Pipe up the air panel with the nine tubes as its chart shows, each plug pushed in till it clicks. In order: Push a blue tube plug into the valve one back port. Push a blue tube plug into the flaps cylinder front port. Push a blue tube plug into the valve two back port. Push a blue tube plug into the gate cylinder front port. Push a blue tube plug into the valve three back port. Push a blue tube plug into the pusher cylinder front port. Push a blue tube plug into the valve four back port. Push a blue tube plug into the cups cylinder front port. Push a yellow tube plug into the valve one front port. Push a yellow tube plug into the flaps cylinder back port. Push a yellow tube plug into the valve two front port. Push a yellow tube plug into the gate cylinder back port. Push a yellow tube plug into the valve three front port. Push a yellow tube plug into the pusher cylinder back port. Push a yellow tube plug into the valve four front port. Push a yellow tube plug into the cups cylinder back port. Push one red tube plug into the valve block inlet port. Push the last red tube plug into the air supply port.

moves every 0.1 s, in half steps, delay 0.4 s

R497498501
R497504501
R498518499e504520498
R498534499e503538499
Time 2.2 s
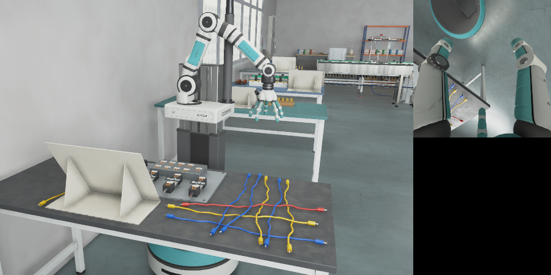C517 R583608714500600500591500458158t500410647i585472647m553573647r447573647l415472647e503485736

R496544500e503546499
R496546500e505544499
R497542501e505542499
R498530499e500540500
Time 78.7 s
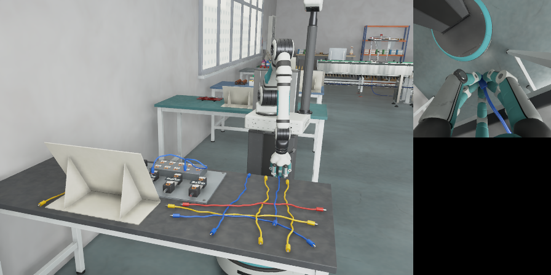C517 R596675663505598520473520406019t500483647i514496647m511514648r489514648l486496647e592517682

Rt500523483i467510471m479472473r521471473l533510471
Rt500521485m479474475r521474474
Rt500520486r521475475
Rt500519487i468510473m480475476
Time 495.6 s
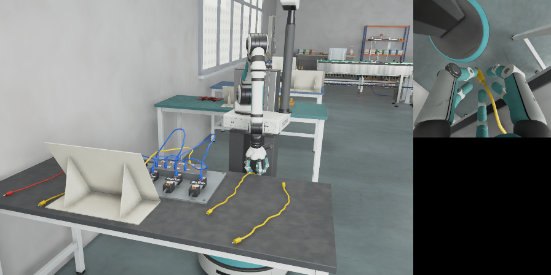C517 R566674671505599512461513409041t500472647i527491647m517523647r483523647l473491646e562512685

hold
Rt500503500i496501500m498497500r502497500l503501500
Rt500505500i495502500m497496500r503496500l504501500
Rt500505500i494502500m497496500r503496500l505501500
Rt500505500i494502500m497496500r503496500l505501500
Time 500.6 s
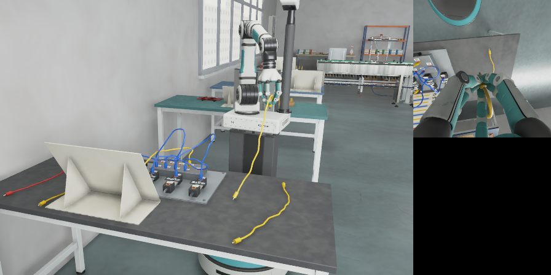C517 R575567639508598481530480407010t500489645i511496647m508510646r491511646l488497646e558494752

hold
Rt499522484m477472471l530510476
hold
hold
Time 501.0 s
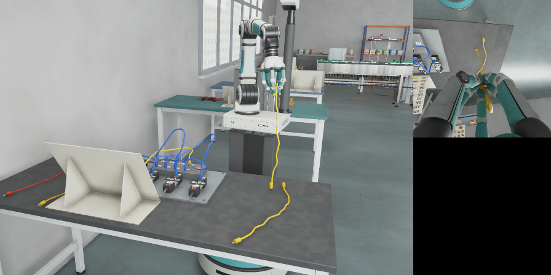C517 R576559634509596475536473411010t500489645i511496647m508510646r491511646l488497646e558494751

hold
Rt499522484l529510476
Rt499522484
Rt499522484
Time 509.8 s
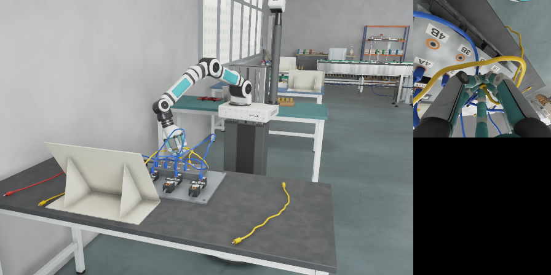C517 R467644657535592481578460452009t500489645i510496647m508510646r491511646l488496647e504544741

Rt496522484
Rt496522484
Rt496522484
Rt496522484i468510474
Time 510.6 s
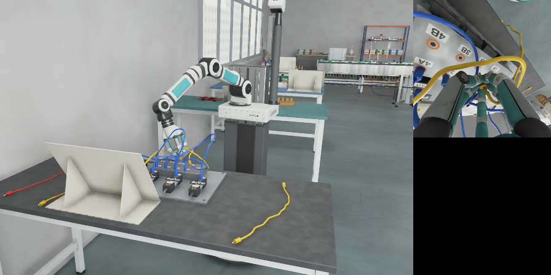C517 R467644657535592481578460452009t500489645i510496647m508510646r491511646l488496647e504544741

Rt495522484
Rt495522484i469511474
Rt495522484
Rt495522484
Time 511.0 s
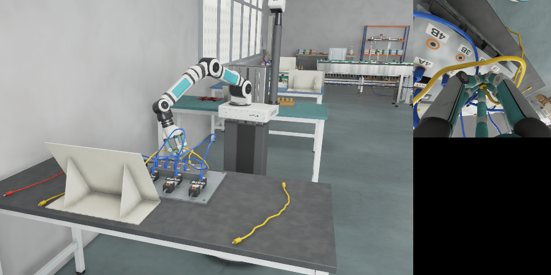C517 R467644657535592481578460452009t500489645i510496647m508510646r491511646l488496647e504544741

Rt495522484
Rt495522484
Rt495522484
Rt495522484
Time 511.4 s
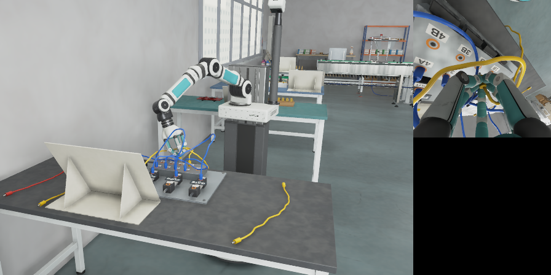C517 R467644657535592481578460452009t500489645i511496647m508510646r491511646l488496647e504544741

Rt495522484
R505504503502500501500t495522484r525472469l527509481
R515516506503500506500t495522484
R515522506503500506500t500522485i467511471m479472473r521472473l532510473
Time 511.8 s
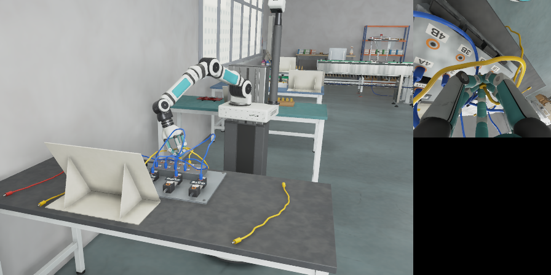C517 R467644657535592481578460452009t500489645i511496647m508510646r491511646l488496647e504544741

R502518501502500504500
R486512496
R474506494
R466500492
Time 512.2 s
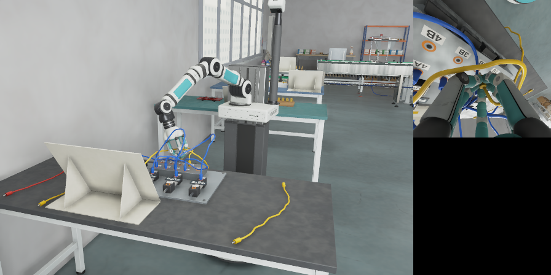C517 R469647658533593482579463452009t500489645i511496647m508510646r491511646l488496647e505543740

R464498491
R463498492
R463498492
hold
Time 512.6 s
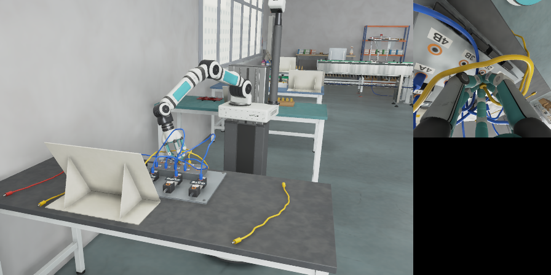C517 R464649656532593483580464451010t500490645i511496647m509510646r490511646l488497647e503549739

R505498503
R527492509
R537484512
R540478514
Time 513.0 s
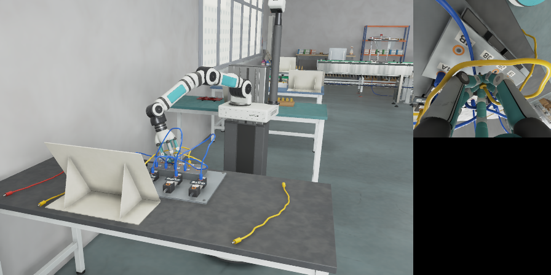C517 R457649654532593483580464451010t500490645i511496647m509510646r490511646l488496647e500557738

R539474513
R528478512
R513488505
R503496502
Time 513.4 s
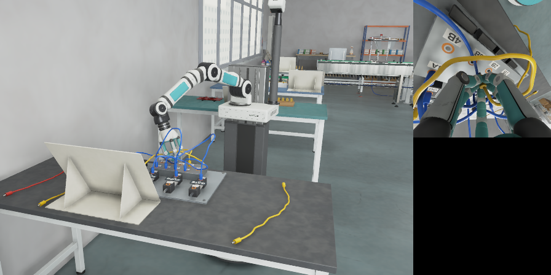C517 R464647656532593483580464451010t500490645i511496647m508510646r490511646l488496647e504547739

hold
hold
hold
hold
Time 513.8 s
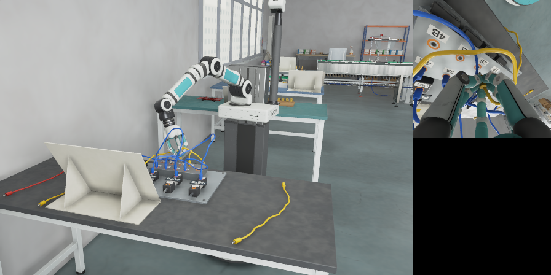C517 R468644657532593483580464451010t500490645i511496647m508510646r490511646l488496647e506542740

hold
hold
hold
hold
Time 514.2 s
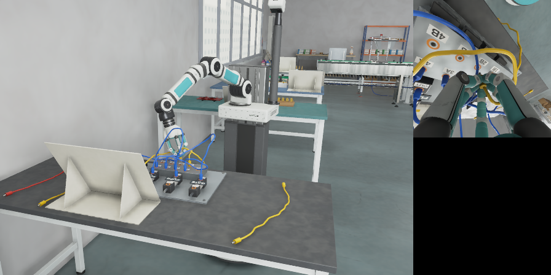C517 R468644658532593483580464451010t500490645i511496647m508510646r490511646l488496647e506542740

hold
hold
hold
hold
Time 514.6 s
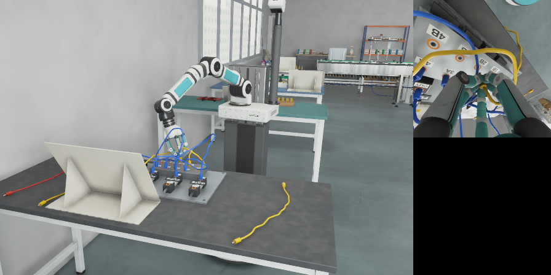C517 R468644658532593483580464451010t500490645i511496647m508510646r490511646l488496647e506542740

hold
hold
hold
hold
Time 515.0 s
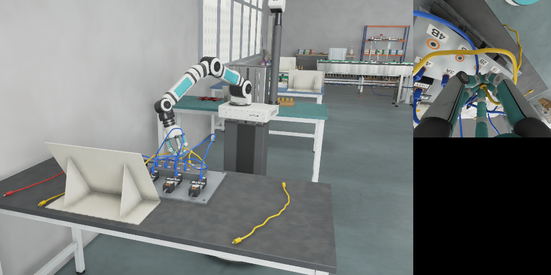C517 R468644658532593483580464451010t500490645i511496647m508510646r490511646l488496647e506542740

hold
hold
hold
hold
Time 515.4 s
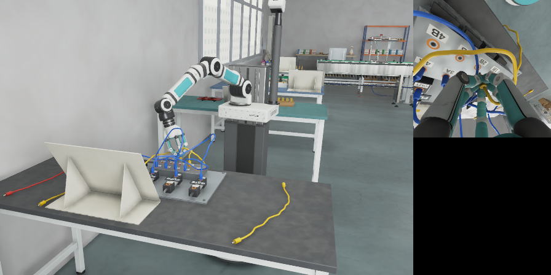C517 R468644658532593483580464451010t500490645i511496647m508510646r490511646l488496647e506542740

hold
hold
hold
hold
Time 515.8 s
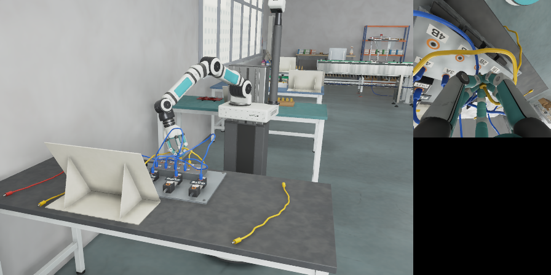C517 R468644658532593483580464451010t500490645i511496647m508510646r490511646l488496647e506542740

hold
hold
hold
hold
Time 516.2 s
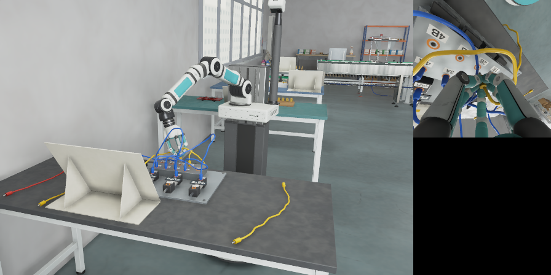C517 R468644658532593483580464451010t500490645i511496647m508510646r490511646l488496647e506542740

hold
hold
hold
hold
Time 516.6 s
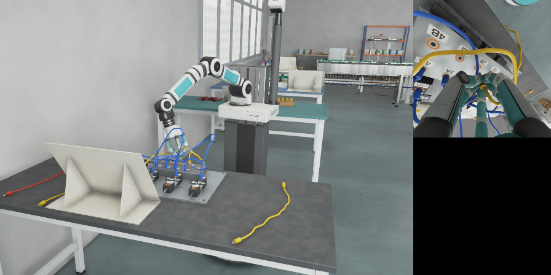C517 R468644658532593483580464451010t500490645i511496647m508510646r490511646l488496647e506542740

hold
R489508496499500502500
R478518490
R487522495499500502500
R502518504
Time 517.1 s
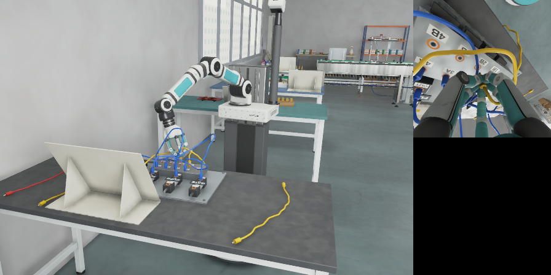C517 R468644658532593483580464451010t500490645i511496647m508510646r490511646l488496647e506542740

R520508514
R530502520
R534498522
R535498523
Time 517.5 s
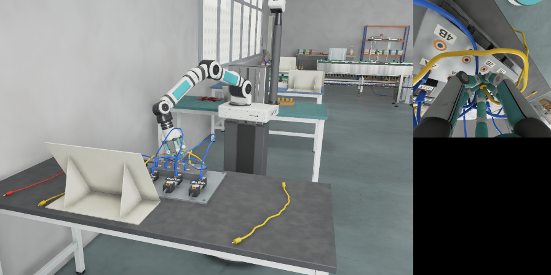C517 R465648656531594483580465452010t500490645i511496647m509510646r490511646l488497647e504546739

R533498524
R533498524
R533498524
R532498521
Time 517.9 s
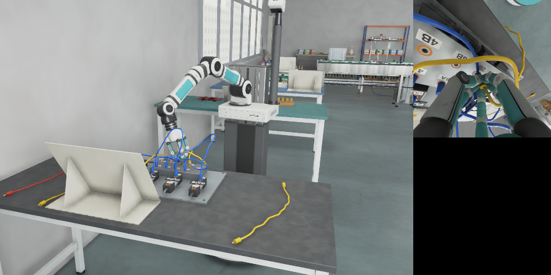C517 R470649659531594482580465452010t500490645i511496647m508510646r490511646l488496647e507541741

R521496515
R508496507
R489494496
R475490488
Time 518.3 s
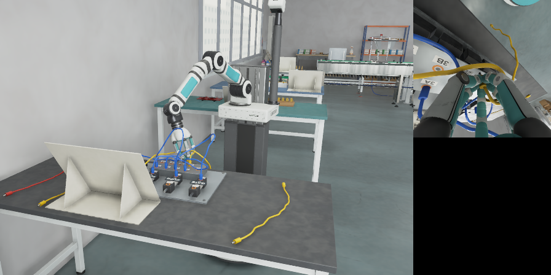C517 R477649664530594482580465451009t500489645i510496647m508510646r490511646l488496647e510534743

R464484482
R460480477
R459478476
R464480479
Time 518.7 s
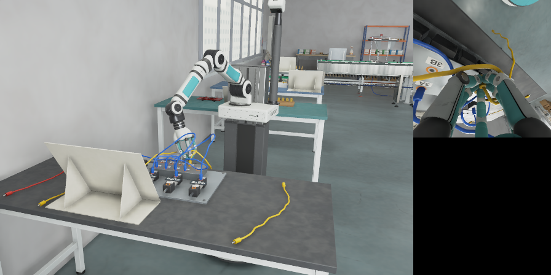C517 R478649664531594483580465451009t500489645i510496647m508510646r490510646l488496647e510534743

R478486490
hold
hold
hold
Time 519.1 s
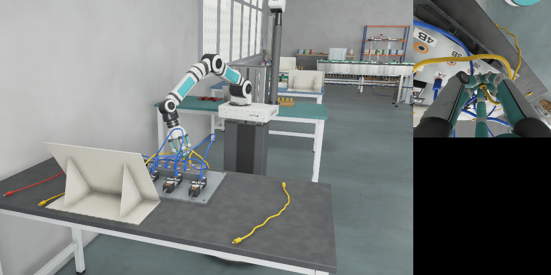C517 R469645659531594483580465452009t500489645i510496647m508510646r490510646l488496647e506541741

hold
hold
R500498500
hold
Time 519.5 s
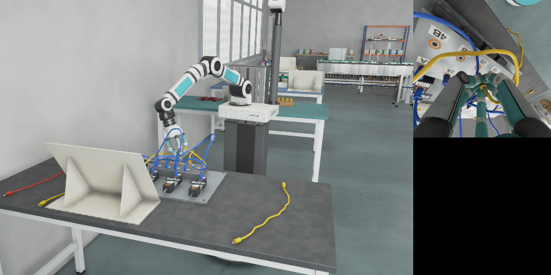C517 R468644658531594483580465452009t500489645i510496647m508510646r490510646l488496647e506541741

R502498501
hold
hold
hold
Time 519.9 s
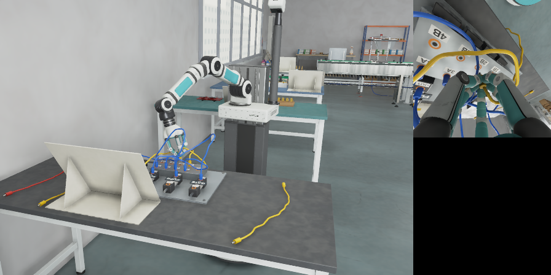C517 R467644657531594483580465452009t500489645i510496647m508510646r490510646l488496647e506542741

hold
hold
hold
hold
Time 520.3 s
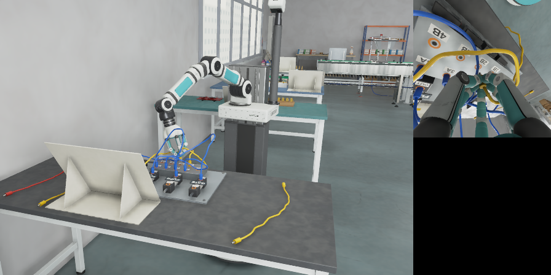C517 R468644657531594483580465452009t500489645i510496647m508510646r490510646l488496647e506542741

hold
hold
hold
hold
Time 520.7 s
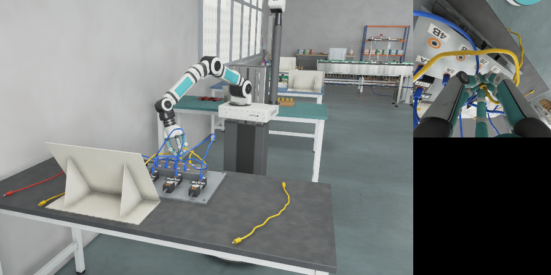C517 R468644657531594483580465452009t500489645i510496647m508510646r490510646l488496647e506542741

hold
hold
hold
hold
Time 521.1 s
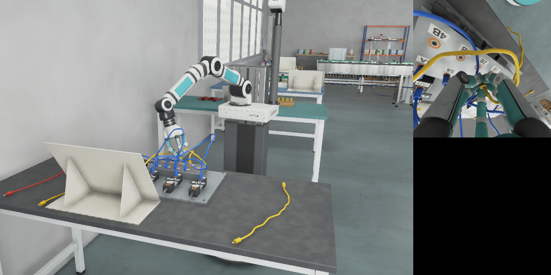C517 R468644657531594483580465452009t500489645i510496647m508510646r490510646l488496647e506542741

R496488500493500512500
R490482497489500523500
R489490498485500526500
R491510499484500523500
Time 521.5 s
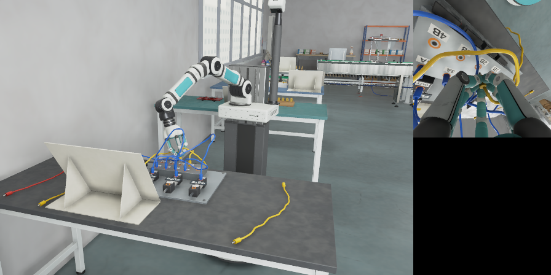C517 R468644657531594483580465452009t500489645i510496647m508510646r490510646l488496647e506542741

R493520500486502520500
R495524501488502516500
R499522502491500511500
R502520504495500509500
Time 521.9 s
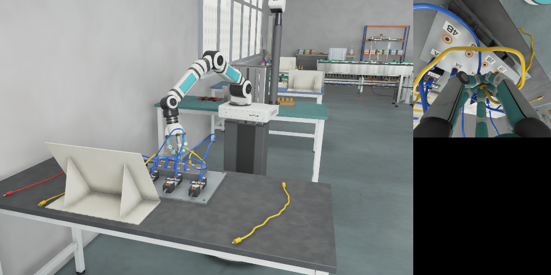C517 R465643656514595473586475455009t500489645i510496647m508510646r490510646l488496647e510533744

R502512504
hold
R507500504
R514500508
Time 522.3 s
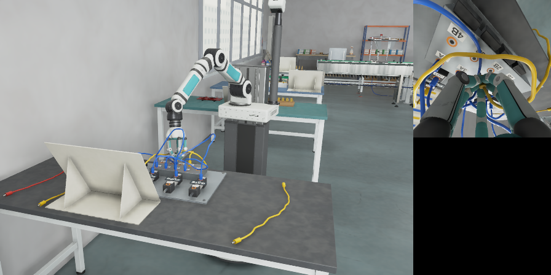C517 R464648656505594467588480456009t500489645i510496647m508510646r490510646l488496647e512531744

R517498510
R516496512
R516498512
R517498510
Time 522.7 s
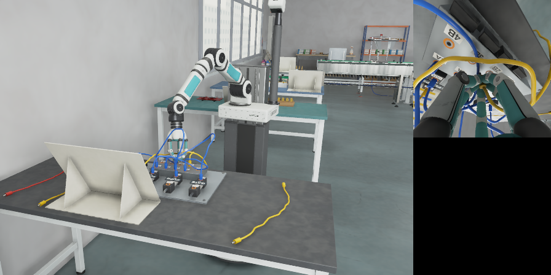C517 R465649657504594467588480456009t500489645i510496647m508510646r490510646l488496647e512531744

hold
R502498504
hold
hold
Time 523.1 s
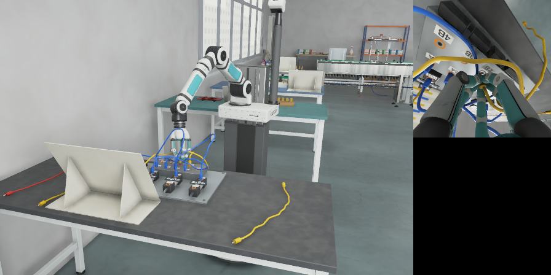C517 R470649659504594467588480456009t500489645i510496647m508510646r490510646l488496647e514528745

hold
hold
hold
hold
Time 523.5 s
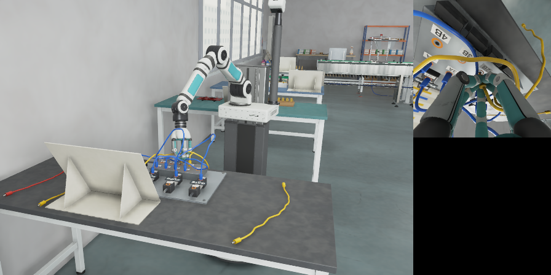C517 R470649659504594467588480456009t500489645i510496647m508510646r490510646l488496647e514527745

hold
hold
hold
hold
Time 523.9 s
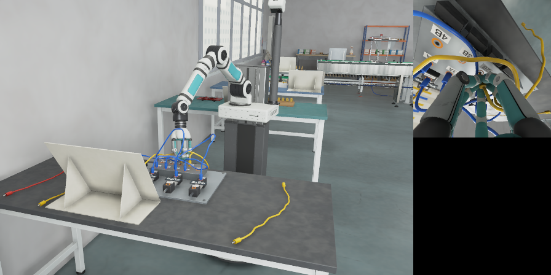C517 R470649659504594467588480456009t500489645i510496647m508510646r490510646l488496647e514527745

hold
hold
R497498498506500490500
R493496496514500480500
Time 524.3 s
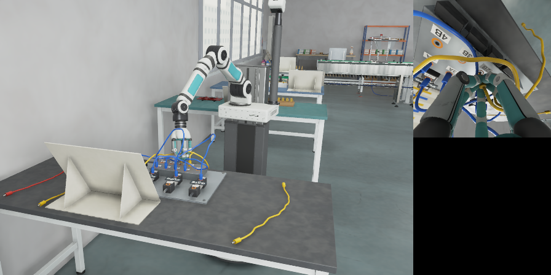C517 R470649659504594467588480456009t500489645i510496647m508510646r490510646l488496647e514528745

R489496496516500477500
R490494497516500477500
R493494496517500480500
R493496496516500481500
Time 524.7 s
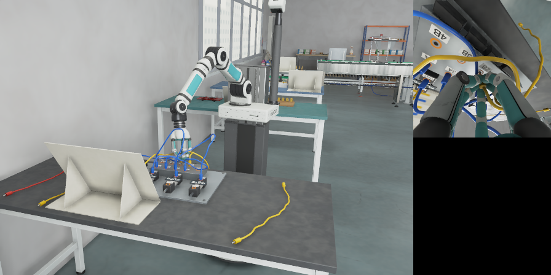C517 R469649658511595472586476455009t500489645i510496647m508510646r490510646l488496647e512531744

R494498499510500487500
R497498501
hold
hold
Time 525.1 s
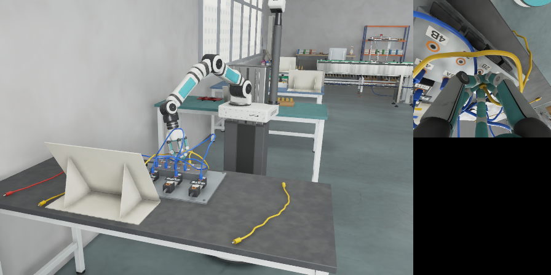C517 R468648657526595483582469451009t500489645i510496647m508510646r490510646l488496647e507542740

hold
hold
hold
hold
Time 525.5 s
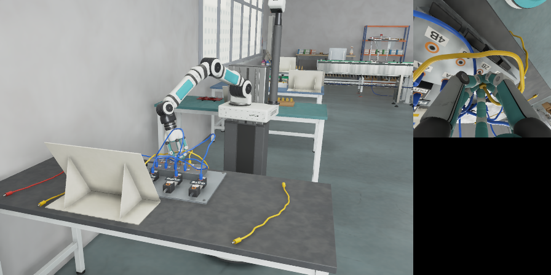C517 R468648657528595485581468451009t500489645i510496647m508510646r490510646l488496647e506543739

hold
hold
hold
hold
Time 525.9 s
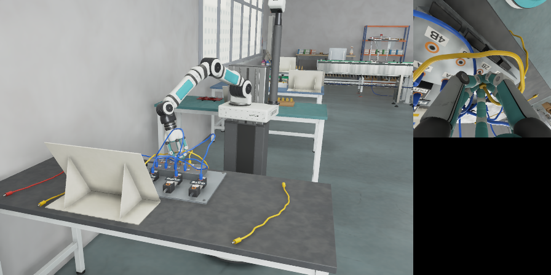C517 R468648657528595485581468451009t500489645i510496647m508510646r490510646l488496647e506544739

R501504503
R501512503
R501516503
R501514503
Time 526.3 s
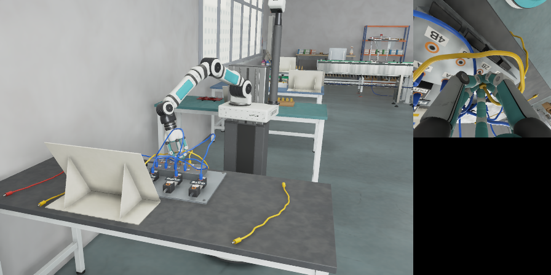C517 R468648657528595485581468451009t500489645i510496647m508510646r490510646l488496647e506544739

hold
R501508503
hold
hold
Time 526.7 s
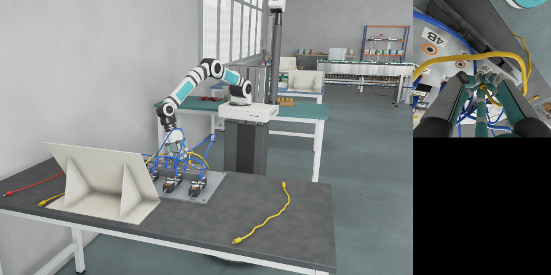C517 R468650657528595485581468451009t500490645i510497647m508510646r490510646l488496646e506545739

hold
R500512504
R500518504
R501522503500500500500
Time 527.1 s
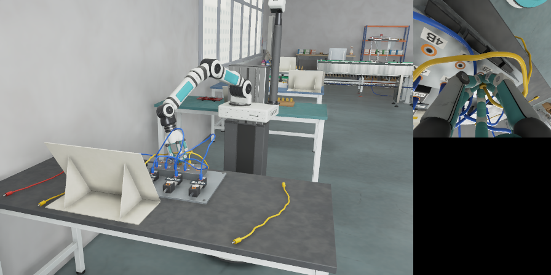C517 R468651657528595484581468451009t500490645i511497647m508510646r490511646l488497646e506545739

R501526503
hold
hold
hold
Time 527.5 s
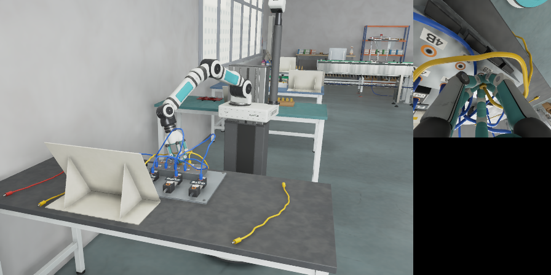C517 R468652657528595484581468451009t500490645i511497647m508511646r490511646l488497646e506545739

hold
R501510503
R501502503
R501498503
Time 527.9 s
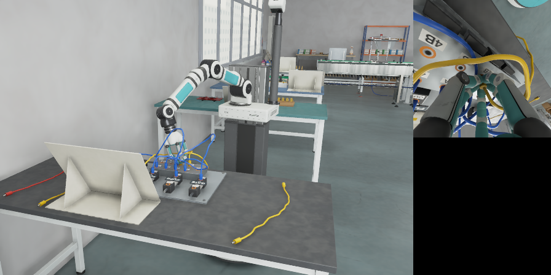C517 R468653657528595484581467451009t500490645i511497647m508511646r491511646l489497646e505546738

R501494503
R501492503
hold
hold
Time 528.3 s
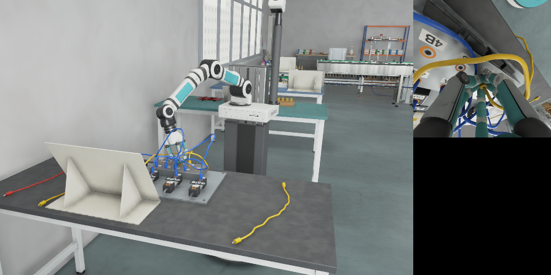C517 R468652657529595484581468451009t500490645i511497647m508510646r490511646l489497646e506546738

hold
hold
hold
hold
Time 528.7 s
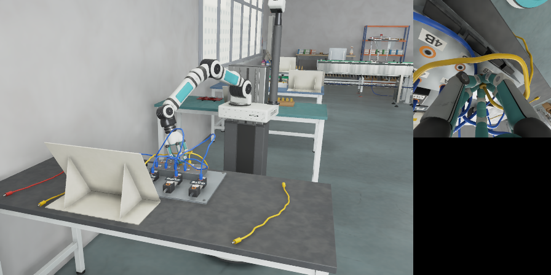C517 R468652657528595484581468451009t500490645i511496647m508510646r490510646l489497646e506545739

hold
hold
hold
R499496502l531510473
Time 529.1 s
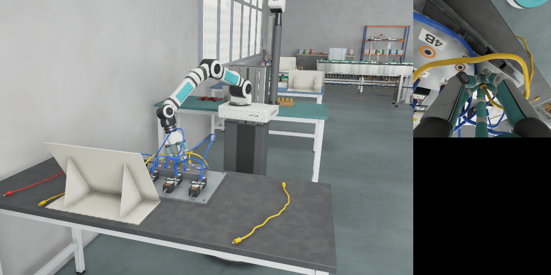C517 R468652657528595484581468451009t500490645i510496647m508510647r490510646l489496646e506545739

R499498502t500516488i473509478m482477479r518478479l525508479
R499500502t500500496i493503491m494493492r507494492l507502492
Rt500487500i513496499m506510499r495510499l488496499
Rt500485501i518495500m509515500r492515501l483495501
Rt500481503i520494501m510517501r490516502l480494502
